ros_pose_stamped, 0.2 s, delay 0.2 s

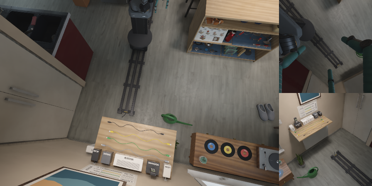R 307 297 185, 0 0 -100, 0 100 0, 128. Base. Camera 1569 310 1368, -25 -9 -96, -13 99 -6
pose: {position: {x: 0.3073, y: 0.2969, z: 0.1845}, orientation: {x: 0.000, y: 1.000, z: 0.000, w: 0.002}}
gripper: {position: 0.1280}
base: {forward: 0.0000, left: 0.0000, turn_left: 0.000}

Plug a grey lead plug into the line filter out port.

pose: {position: {x: 0.3080, y: 0.2962, z: 0.1845}, orientation: {x: 0.000, y: 1.000, z: 0.001, w: 0.001}}
base: {forward: 0.0771, left: -0.0045, turn_left: 0.055}
